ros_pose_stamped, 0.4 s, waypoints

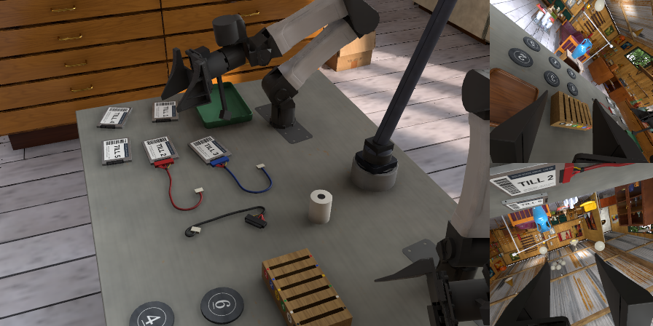R 354 -306 959, 98 12 -14, -11 99 7, 75. L 287 359 949, 86 -47 -19, -29 -77 57, 75. Camera 660 650 1534, -36 -71 -61, -89 46 -1
right_pose: {position: {x: 0.3543, y: -0.3063, z: 0.9588}, orientation: {x: -0.019, y: 0.754, z: 0.065, w: 0.653}}
right_gripper: {position: 0.0750}
left_pose: {position: {x: 0.2873, y: 0.3586, z: 0.9492}, orientation: {x: 0.771, y: 0.047, z: 0.537, w: 0.339}}
left_gripper: {position: 0.0750}

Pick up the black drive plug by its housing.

right_pose: {position: {x: 0.3707, y: -0.3133, z: 0.9550}, orientation: {x: 0.060, y: 0.807, z: 0.192, w: 0.556}}
left_pose: {position: {x: 0.2883, y: 0.3411, z: 0.9576}, orientation: {x: 0.785, y: -0.111, z: 0.578, w: 0.194}}
